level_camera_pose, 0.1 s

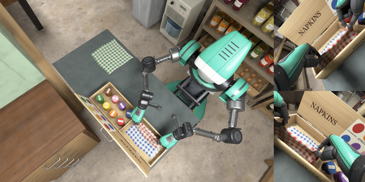R 69 1158 238, 6 98 -17, -57 -11 -82, 0, tips 16 39 124, 17 54 125, 6 44 67, -10 42 59, -21 41 53. L 213 1158 120, -10 99 -5, 88 11 47, 0, tips 16 -53 121, 16 -67 124, 6 -45 63, -10 -43 56, -22 -42 51. Base. Camera 1264, 4 93 37, 100 -5 0
R517789309506598483443489418000t500500500i500500500m500500500r500500500l500500500 L553789280490599495588511547000t500500500i500500500m500500500r500500500l500500500 B500500500

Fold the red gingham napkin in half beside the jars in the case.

R516791309t500504499i501496499r500500499 L553791280490599495588511547000t501493497i501510497l501501500
